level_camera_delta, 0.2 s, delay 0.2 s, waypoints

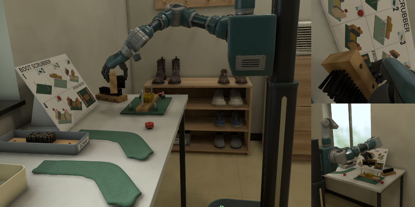R -193 259 1352, -8 88 47, -98 1 -18, 60, tips 16 7 124, 21 82 125, 4 82 125, -13 81 121, -27 78 109. Base. Camera 1176, -1 27 96, 100 5 0

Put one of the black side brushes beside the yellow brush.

R552493487500440498486t500536494i500479497m500490498r500495499l500500500 B500500500
